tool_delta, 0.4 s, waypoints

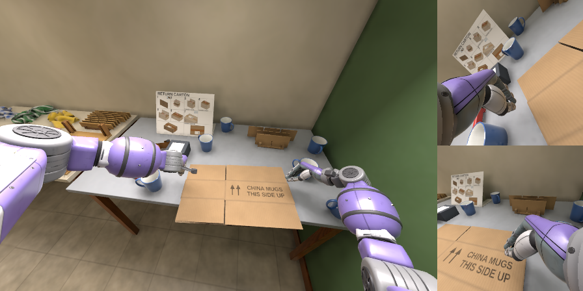R 318 543 397, -62 78 3, 6 1 100, 0, tips 15 41 124, 21 51 126, 4 50 125, -12 51 121. L -179 560 441, -19 98 1, -4 0 -100, 0, tips 15 -41 124, 21 -52 126, 4 -50 125, -12 -52 122. Base. Head 7 41. Camera 1435, 0 66 75, 100 0 0

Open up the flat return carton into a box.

R470497488500468500500t501503499i500497499m499499499r500500500 L489514503500517498572t500540501i500464501m500462501r500460500 B500500500
